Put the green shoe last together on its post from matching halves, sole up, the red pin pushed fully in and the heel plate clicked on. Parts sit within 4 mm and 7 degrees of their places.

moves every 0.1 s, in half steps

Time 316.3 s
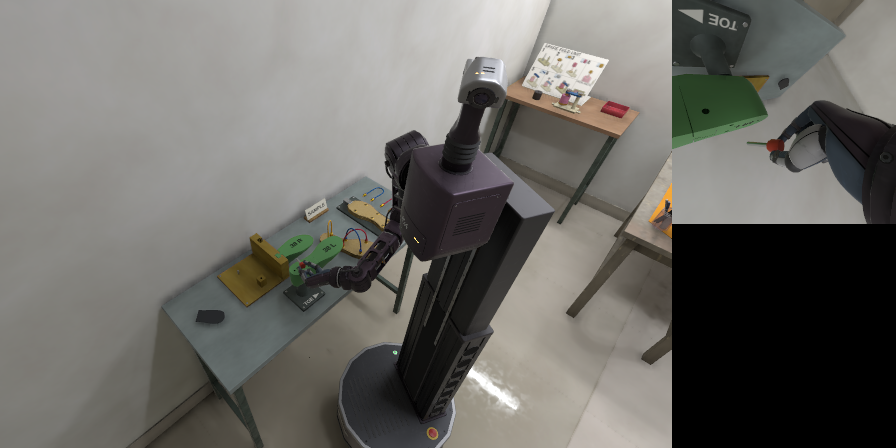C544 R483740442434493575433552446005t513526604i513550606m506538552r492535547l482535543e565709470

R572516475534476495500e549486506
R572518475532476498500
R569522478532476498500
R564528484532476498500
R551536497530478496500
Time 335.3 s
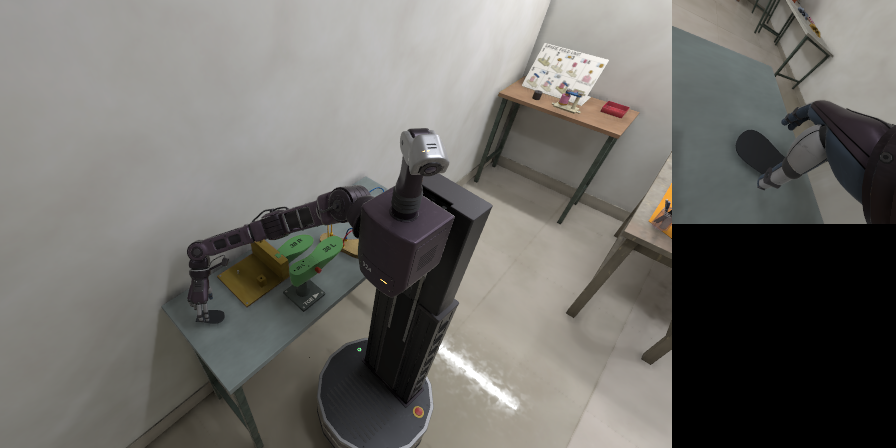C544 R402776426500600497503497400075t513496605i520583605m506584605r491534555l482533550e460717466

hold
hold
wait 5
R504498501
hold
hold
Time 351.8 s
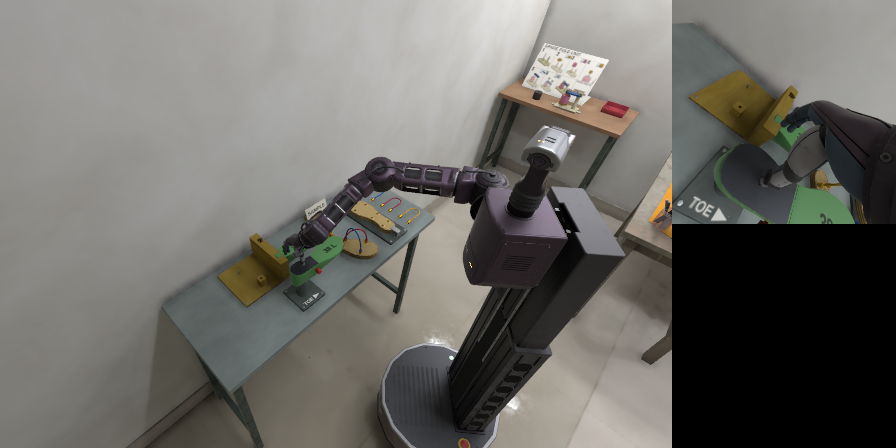C544 R473749460499600497428502570068t513498604i520578605m505579605r492534556l482533550e540677482

R495498505t499510501
R495480505t499498501i500509500m500511500e498484500
R497458503t499495500e499470504
R500434498t500490499i500507499e500454508
R503420497t501493498i500503499
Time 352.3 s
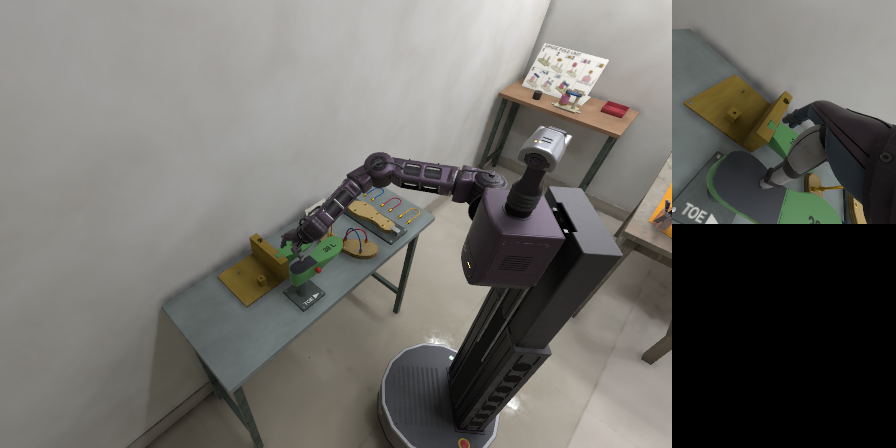C544 R471743461498600499428500570081t512495605i520587605m506589605r492534556l482533550e540672483

R505426497t501495499
R503446497
R501468498
R501486498
hold
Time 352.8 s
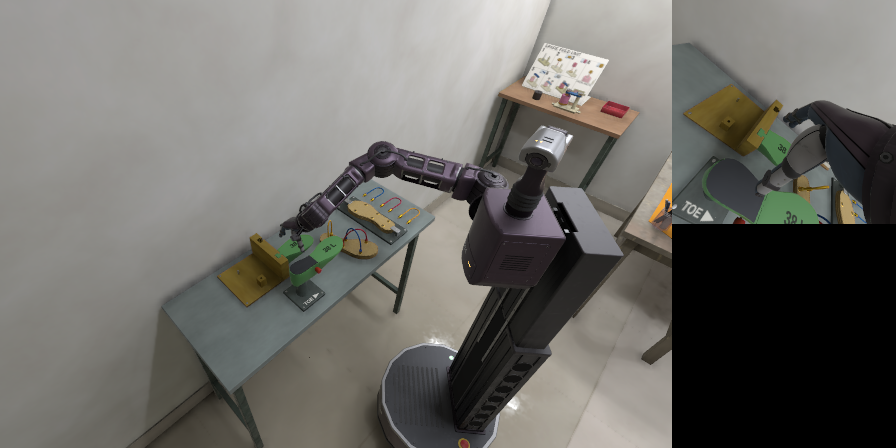C544 R472731461498600499428499570081t513490603i520589604m506590605r492534556l482533550e541665485

hold
hold
hold
hold
hold
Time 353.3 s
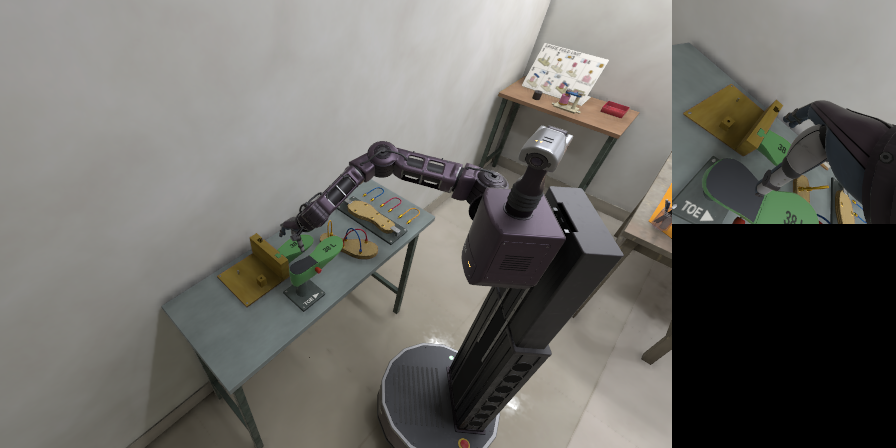C544 R472731461498600499428499570081t513490603i520589604m506590605r492534556l482533550e541665485

hold
hold
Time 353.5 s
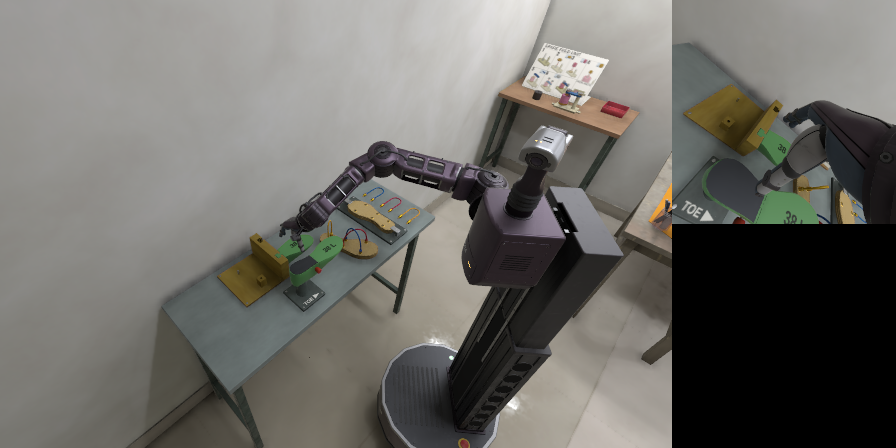C544 R472731461498600499428499570081t513490603i520589604m506590605r492534556l482533550e541665485

hold
hold
hold
R501498498
done
